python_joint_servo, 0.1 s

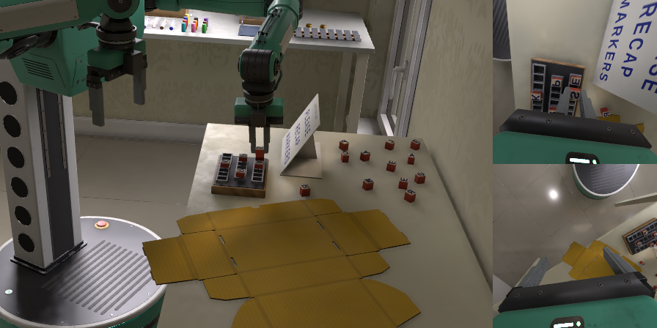R joints 127 69 -109 119 -71 98 -130, 458 -352 275, 0 0 -100, 0 100 0, 110. L joints 91 17 -99 93 87 -86 10, 576 17 76, 4 10 -99, 91 40 8, 19. Torso joints 535. Base. Camera 1163 -1231 754, -39 79 -47, 88 47 6
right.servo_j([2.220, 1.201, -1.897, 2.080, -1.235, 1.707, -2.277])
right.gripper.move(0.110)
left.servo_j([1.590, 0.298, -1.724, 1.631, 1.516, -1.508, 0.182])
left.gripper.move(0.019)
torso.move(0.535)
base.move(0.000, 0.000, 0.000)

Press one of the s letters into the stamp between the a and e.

right.servo_j([2.219, 1.201, -1.898, 2.079, -1.237, 1.706, -2.279])
left.servo_j([1.595, 0.320, -1.722, 1.680, 1.469, -1.474, 0.219])
left.gripper.move(0.000)
